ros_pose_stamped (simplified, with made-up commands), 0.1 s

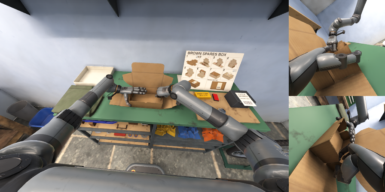R 608 -88 38, 43 -5 -90, 13 99 1, 0, tips 16 36 107, 24 50 108, 6 46 61, -14 43 56. L 584 105 18, -9 -56 -83, -10 83 -55, 96, tips 99 -30 88, 34 -145 94, 6 -153 101, -22 -144 97. Base. Head 4 50. Camera 124 6 608, 64 5 -77, 7 -100 0
right_pose: {position: {x: 0.6078, y: -0.0879, z: 0.0376}, orientation: {x: 0.062, y: 0.974, z: -0.009, w: 0.220}}
right_gripper: {position: 0.0000}
right_thumb: {thumb_x: 0.0163, thumb_y: 0.0357, thumb_z: 0.1065}
right_index: {index_x: 0.0242, index_y: 0.0500, index_z: 0.1077}
right_middle: {middle_x: 0.0056, middle_y: 0.0460, middle_z: 0.0609}
right_ring: {ring_x: -0.0136, ring_y: 0.0432, ring_z: 0.0560}
left_pose: {position: {x: 0.5840, y: 0.1048, z: 0.0178}, orientation: {x: 0.035, y: -0.955, z: 0.290, w: 0.057}}
left_gripper: {position: 0.0960}
left_thumb: {thumb_x: 0.0985, thumb_y: -0.0304, thumb_z: 0.0876}
left_index: {index_x: 0.0336, index_y: -0.1449, index_z: 0.0941}
left_middle: {middle_x: 0.0056, middle_y: -0.1531, middle_z: 0.1013}
left_ring: {ring_x: -0.0219, ring_y: -0.1445, ring_z: 0.0966}
base: {forward: 0.0000, left: 0.0000, turn_left: 0.000}
head: {pan: 0.071, tilt: 0.874}

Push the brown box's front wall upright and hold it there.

right_pose: {position: {x: 0.6067, y: -0.0893, z: 0.0244}, orientation: {x: 0.060, y: 0.975, z: -0.011, w: 0.211}}
right_gripper: {position: 0.0003}
right_thumb: {thumb_x: 0.0197, thumb_y: 0.0518, thumb_z: 0.0985}
right_index: {index_x: 0.0232, index_y: 0.0380, index_z: 0.0988}
right_middle: {middle_x: 0.0056, middle_y: 0.0454, middle_z: 0.0631}
right_ring: {ring_x: -0.0135, ring_y: 0.0432, ring_z: 0.0560}
left_pose: {position: {x: 0.5861, y: 0.1039, z: 0.0114}, orientation: {x: 0.034, y: -0.954, z: 0.289, w: 0.067}}
left_thumb: {thumb_x: 0.0979, thumb_y: -0.0310, thumb_z: 0.0883}
left_index: {index_x: 0.0333, index_y: -0.1461, index_z: 0.0925}
left_middle: {middle_x: 0.0056, middle_y: -0.1524, middle_z: 0.1013}
left_ring: {ring_x: -0.0221, ring_y: -0.1444, ring_z: 0.0967}
base: {forward: 0.0001, left: 0.0000, turn_left: 0.000}
